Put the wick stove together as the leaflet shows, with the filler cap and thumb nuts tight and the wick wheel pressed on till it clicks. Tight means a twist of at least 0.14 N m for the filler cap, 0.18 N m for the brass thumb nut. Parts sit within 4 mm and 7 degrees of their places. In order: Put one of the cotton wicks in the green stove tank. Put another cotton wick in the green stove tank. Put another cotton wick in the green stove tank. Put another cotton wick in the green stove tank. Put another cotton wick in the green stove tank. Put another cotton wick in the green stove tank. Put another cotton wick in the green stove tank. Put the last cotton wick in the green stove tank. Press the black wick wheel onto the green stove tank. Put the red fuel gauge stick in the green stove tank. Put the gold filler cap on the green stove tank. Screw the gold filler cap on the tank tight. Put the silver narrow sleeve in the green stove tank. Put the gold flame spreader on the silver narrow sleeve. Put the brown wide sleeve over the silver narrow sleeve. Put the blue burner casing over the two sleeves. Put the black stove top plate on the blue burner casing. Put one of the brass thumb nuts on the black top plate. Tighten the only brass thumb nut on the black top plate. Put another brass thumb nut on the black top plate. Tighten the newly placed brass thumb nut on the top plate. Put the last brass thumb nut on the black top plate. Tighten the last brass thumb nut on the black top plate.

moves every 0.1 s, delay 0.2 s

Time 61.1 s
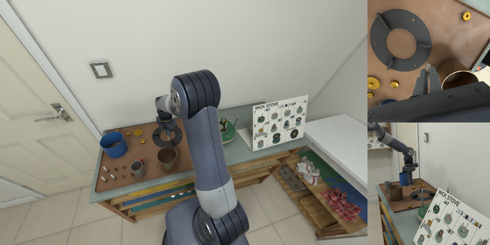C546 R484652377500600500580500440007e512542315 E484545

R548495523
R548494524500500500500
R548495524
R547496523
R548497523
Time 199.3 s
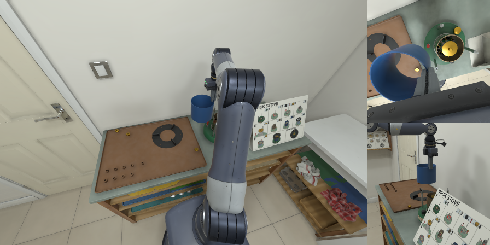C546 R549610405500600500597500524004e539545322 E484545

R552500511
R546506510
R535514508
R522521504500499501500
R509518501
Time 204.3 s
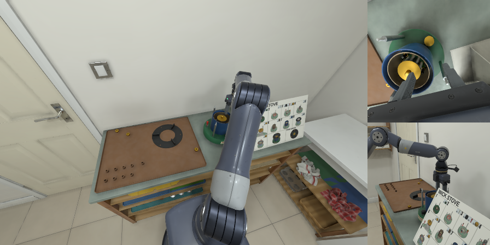C546 R576640412497600499596503526063e553560335 E484545

R449498494500502500500
R448501493500502499500
R449503493500502499500
R449505494500502500500
R449507494500502500500
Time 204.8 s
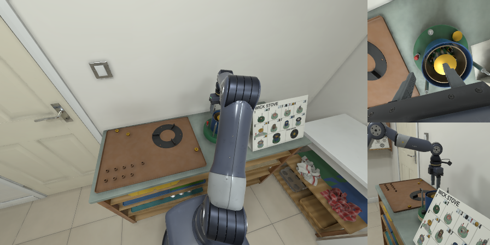C546 R548638409498600499597502523063e539551330 E484545

R449508494500502500500
R449508494501502500500
R450509494501502500500
R450510494500502500500
R449511494500503501500
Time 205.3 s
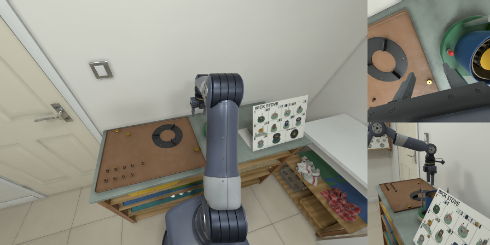C546 R523643406499600500598501519063e529550329 E484545

R450511494500503501500
R450513494500502500500
R450514494500502500500
R452513494501502500500
R451515494501502500500
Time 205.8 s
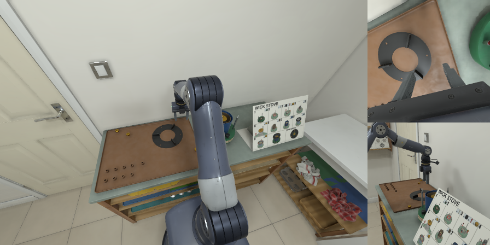C546 R492650403499600499599501514063e514553330 E484545

R452516494500502500500
R452518494500502500500
R454519495500502500500
R455522495500502500500
R459526495
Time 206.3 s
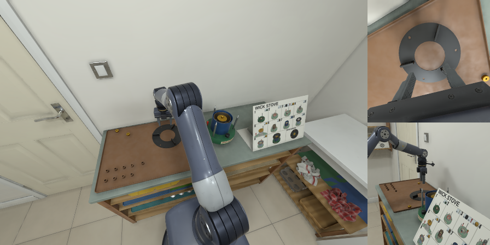C546 R468659400500600500599500511063e502560332 E484545

R468527496501501501500
R482526497
R492520498
hold
hold
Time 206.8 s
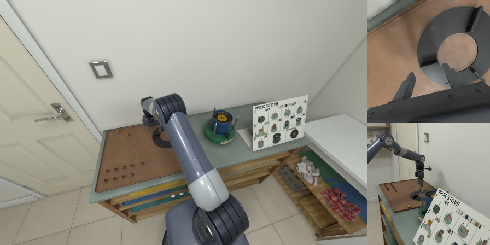C546 R451673398500600500600500508063e490572335 E484545

R501499500
hold
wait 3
R502499499
hold
R502499500
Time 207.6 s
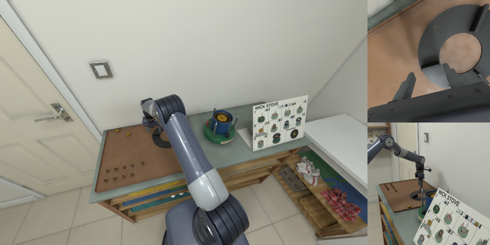C546 R451674398500600500600500508063e490573336 E484545

hold
hold
R502510500500501500500
R502520500
R502523500
R501518500
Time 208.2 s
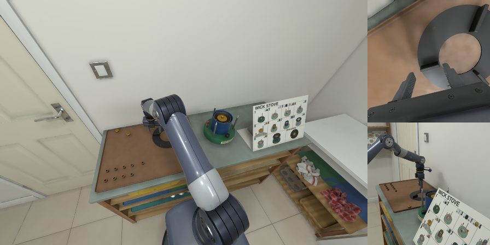C546 R451677399500600500600500508063e489576337 E484545

R501510499
hold
hold
R501499500
R501499500500500500460
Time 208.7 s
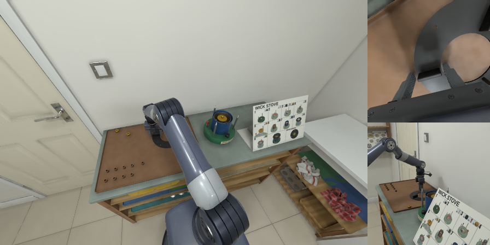C546 R451684399500600500600500508063e488578338 E484545

R501499499500500500460
R501499499500500500460
R501499499500500500460
R501499500500500500490
R501499500500500500490
R501497500500500500490
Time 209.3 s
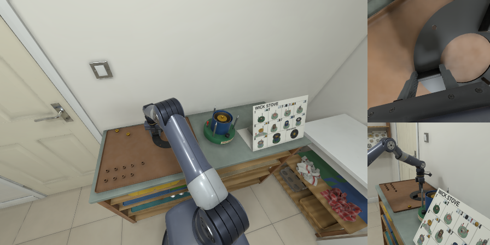C546 R452684399500600500600500508048e488578338 E484545

R501488500
R503475500
R509461500501501499500
R515452501500502499500
R523452502500502499500
R531455503500502498500
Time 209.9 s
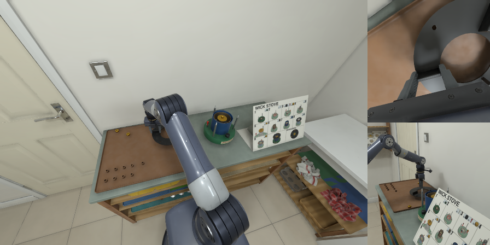C546 R455670399498600500600502506048e493570335 E484545

R537460504500502498500
R541463504500503499500
R543468504500503499500
R544469505500503498500
R546472505500503498500
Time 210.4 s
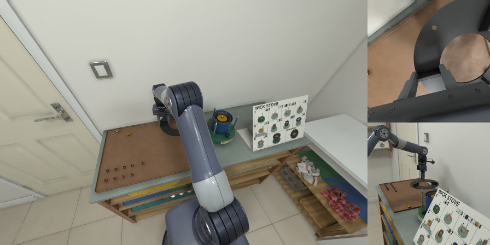C546 R474650401498600500600502501048e505556330 E484545

R547474505500503499500
R547476505500503499500
R548477504500503498500
R549479504500503498500
R550480505500503498500
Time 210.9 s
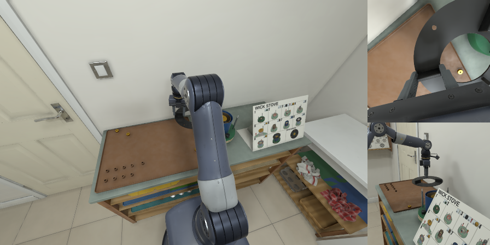C546 R496638405498600500600502496048e515550327 E484545

R551483506500503498500
R550485505500502499500
R551487505500502499500
R551490505500503498500
R547498505500503498500
